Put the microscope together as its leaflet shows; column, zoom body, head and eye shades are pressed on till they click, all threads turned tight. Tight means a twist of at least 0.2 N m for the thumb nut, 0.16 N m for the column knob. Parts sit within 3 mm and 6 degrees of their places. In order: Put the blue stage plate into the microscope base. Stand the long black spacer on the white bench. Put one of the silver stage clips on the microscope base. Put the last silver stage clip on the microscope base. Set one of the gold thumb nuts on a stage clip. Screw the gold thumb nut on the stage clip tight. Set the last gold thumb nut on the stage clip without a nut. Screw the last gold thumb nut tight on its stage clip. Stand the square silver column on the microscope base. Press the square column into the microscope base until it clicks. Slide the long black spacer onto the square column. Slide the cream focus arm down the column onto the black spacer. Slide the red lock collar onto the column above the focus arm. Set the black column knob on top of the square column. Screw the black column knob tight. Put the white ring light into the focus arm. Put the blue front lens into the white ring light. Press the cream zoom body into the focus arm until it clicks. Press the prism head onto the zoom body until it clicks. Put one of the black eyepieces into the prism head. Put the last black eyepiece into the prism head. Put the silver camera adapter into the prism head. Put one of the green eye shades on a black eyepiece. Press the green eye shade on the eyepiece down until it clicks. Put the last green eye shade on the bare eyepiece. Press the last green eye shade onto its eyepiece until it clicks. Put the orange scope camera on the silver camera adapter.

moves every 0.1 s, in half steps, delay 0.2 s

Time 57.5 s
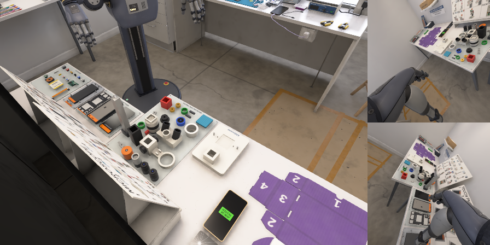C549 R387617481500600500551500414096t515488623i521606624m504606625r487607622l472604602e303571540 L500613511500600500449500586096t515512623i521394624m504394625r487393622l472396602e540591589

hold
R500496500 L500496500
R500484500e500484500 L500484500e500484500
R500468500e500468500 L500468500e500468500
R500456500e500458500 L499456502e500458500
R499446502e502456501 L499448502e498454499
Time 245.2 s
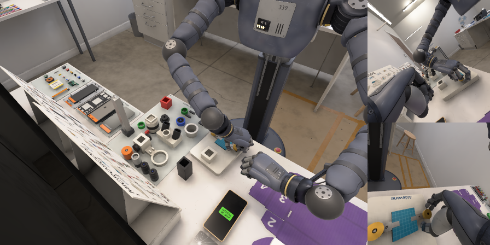C549 R539679370500600500600500505036t515521625i524572625m506572625r490540566l478539560e485612436 L539653333467587538557550435000t521456580i518453624m506456574r490460566l478461560e625612348

hold
hold
R514496513
R526494522
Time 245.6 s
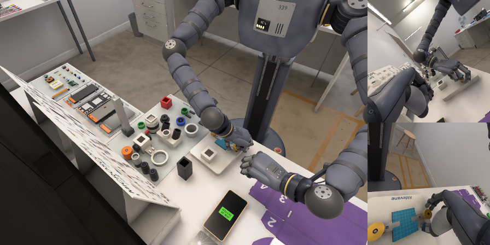C549 R539679370500600500600500505036t515521625i524572625m506572625r490540566l478539560e485612437 L539653333468587538557550435000t521456580i518453624m506456574r490460566l478461560e625612348

R530496520
R529498510
R529500503t500504499
R528500496t500508499
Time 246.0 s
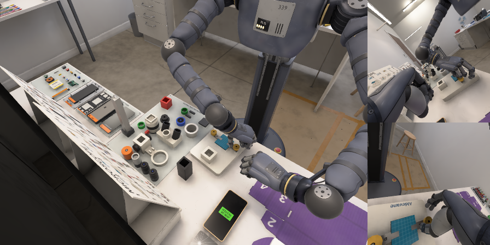C549 R543678374500600500600500505041t515516625i524572625m506572625r490540566l478539560e484612437 L539653333468587538557550435000t521456580i518453624m506456574r490460566l478461560e625612348

R526500487t498511499
R520500482t495514498
R511500477t491516498
R504500473t489517498
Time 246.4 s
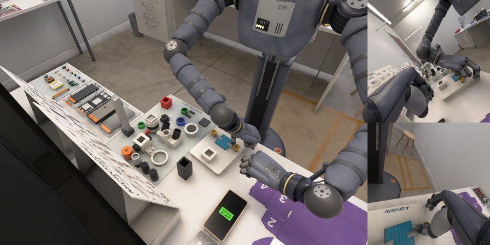C549 R547678373500600501600500505045t524512625i524572625m506572625r490540566l478539560e486613436 L539653333468587538557550434000t521456580i518453624m506456574r490460566l478461560e625612348

R496500472t486515498
R486500476t482511499
R481500482t478509499
R479500488t475505499
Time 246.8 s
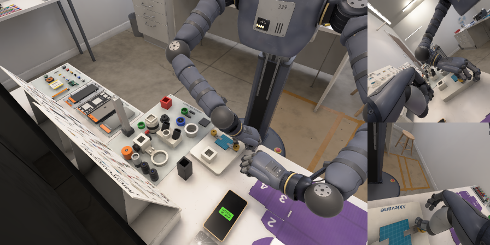C549 R546679370500600501600500504033t533524623i524572625m506572625r490540566l478539560e488613434 L539652334468587538557550434000t521456580i518453624m506456574r490460566l478461560e625612348

R481500496t473500500
R485500503t471495500e492494502
R491500504t472491500
R497500505t470489499
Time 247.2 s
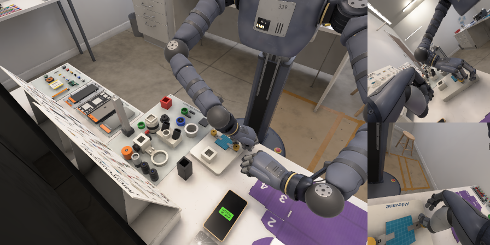C549 R544679372500600501600500505023t527534622i524572625m506572625r490540566l478539560e486613436 L539652334467587538557550435000t521456580i518453624m506456574r490460566l478461560e625612348

R508500502t472488498
R513500498t475488498
R518500489t477488498
R518500481t479490498
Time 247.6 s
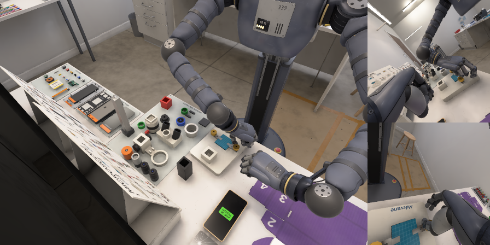C549 R544679375500600501600500505030t515527623i524572625m506572625r490540566l478539560e484612437 L539652334468587538557550435000t521456580i518453624m506456574r490460566l478461560e625612348

R516500472
R513502466
R504502461
R495502460t475502496
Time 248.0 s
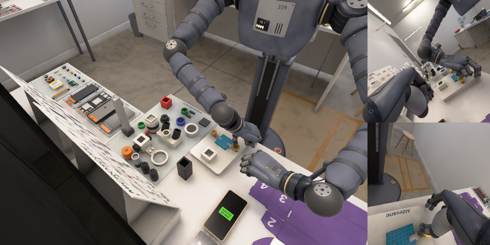C549 R548678375500600501600500504041t517516625i524572625m506572625r490540566l478539560e485613436 L539652334468587538557550434000t521456580i518453624m506456574r490460566l478461560e625612348

R485502461t473504496
R481502473t479504496
R481500493t492504498
R478500506t495502499
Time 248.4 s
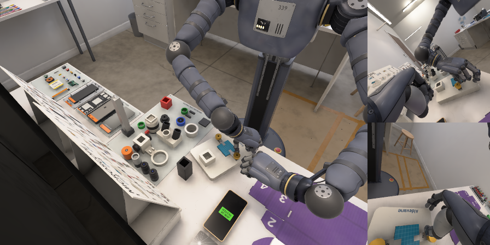C549 R546679368500600501600500504039t500518622i524572625m506572625r490540566l478539560e488613434 L539653333467587538557550435000t521456580i518453624m506456574r490460566l478461560e625613348

R481500512t497499500
R485502517t500498501
R497502521t509498502
R506502525t515499502e493496505
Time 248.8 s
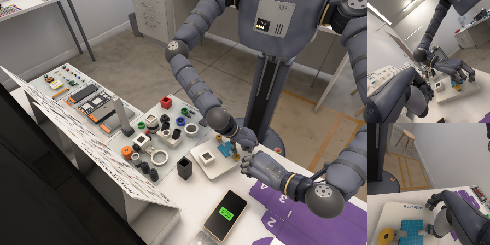C549 R543678369500600500600500505035t498522622i524572625m506572625r490540566l478539560e487613435 L539653333467587538557550435000t521456580i518453624m506456574r490460566l478461560e626612348

R514500520t514500501
R518500513
R523502504
R523502497
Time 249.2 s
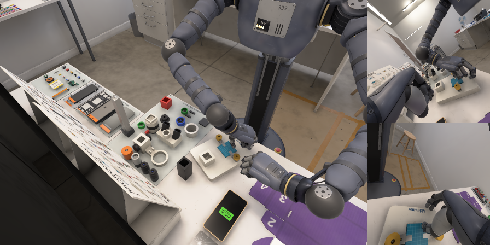C549 R544678373500600500600500505036t513521624i524572625m506572625r490540566l478539560e484612437 L539653333467587538557550435000t521456580i518453624m506456574r490460566l478461560e625612348

R518500489
R513500486
R508500491
hold
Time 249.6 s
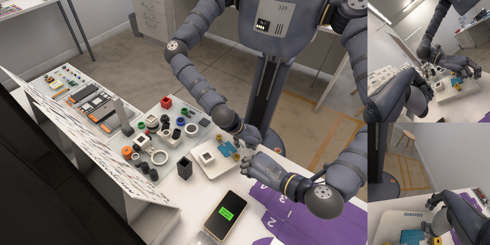C549 R548679372500600500600500505036t514521624i524572625m506572625r490540566l478539560e486612435 L539653333468587538557550435000t521456580i518453624m506456574r490460566l478461560e625612348

hold
hold
R497502494
R492502486
R489500487
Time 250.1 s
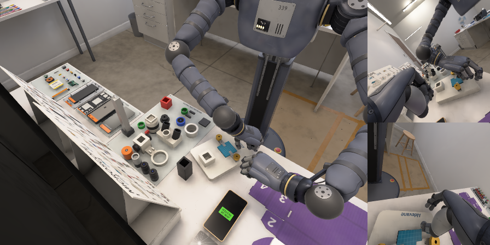C549 R548679371500600500600500505036t514521624i524572625m506572625r490540566l478539560e488613434 L539653333468587538557550435000t521456580i518453624m506456574r490460566l478461560e625612348

R483500493
R481500501
R480502507
R485500517
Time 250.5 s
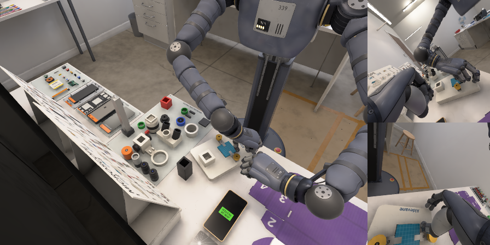C549 R546679368500600500600500505036t514521624i524572625m506572625r490540566l478539560e489613433 L539653333467587538557550435000t521456580i518453624m506456574r490460566l478461560e625612348

R490500522
R499502522
R507502523
R514502520
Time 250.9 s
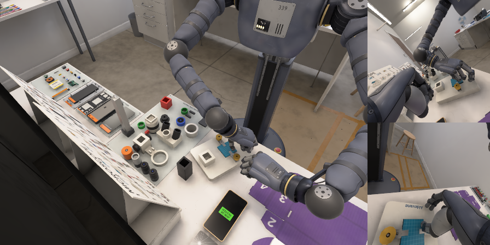C549 R542679370500600500600500505036t514521624i524572625m506572625r490540566l478539560e486613436 L539653333467587538557550435000t521456580i518453624m506456574r490460566l478461560e625612348

R520500514
R523500504e512498488
R521500496e517498482
R516500488e521500480
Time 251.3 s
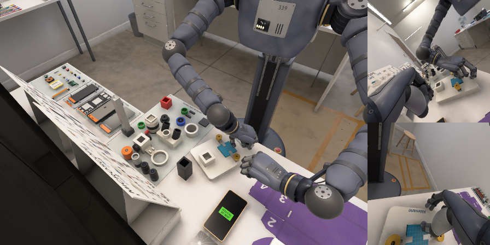C549 R545679374500600500600500505036t514521624i524572625m506572625r490540566l478539560e484613437 L539653333468587538557550435000t521456580i518453624m506456574r490460566l478461560e625612348

R514502485
R504502481
R497500482
R488500488
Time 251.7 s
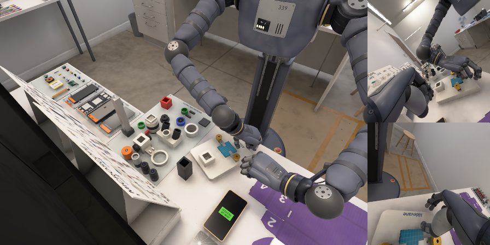C549 R548679371500600500600500505036t514521624i524572625m506572625r490540566l478539560e487613434 L539653333467587538557550435000t521456580i518453624m506456574r490460566l478461560e625612348

R483500493
R479502500
R482502508
R485502517
